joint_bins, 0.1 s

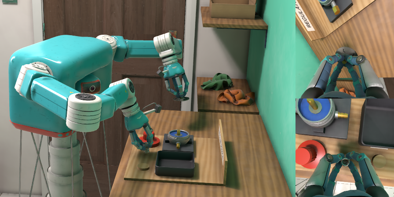R joints 79 52 -74 133 61 -82 -147, 395 -120 878, 38 14 -92, -35 -90 -28, 15, tips 0 -11 123, 13 0 123, 0 18 123, -16 0 123. L joints 70 58 -44 130 -105 98 -69, 424 186 974, 39 -9 -92, -81 -52 -29, 7, tips 0 10 123, 10 0 123, 0 -11 123, -10 0 123. Torso joints 375. Base. Camera 917 -1577 1560, -32 89 -32, 94 34 2

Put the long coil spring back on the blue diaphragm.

137 118 132 117 140 121 133 1 128 128 128 128 128 128 128 128 128 128 128 128 128 128 128 128 128 128 128 0 128 128 128 128 128 128 128 128 128 128 128 128 128 128 128 128
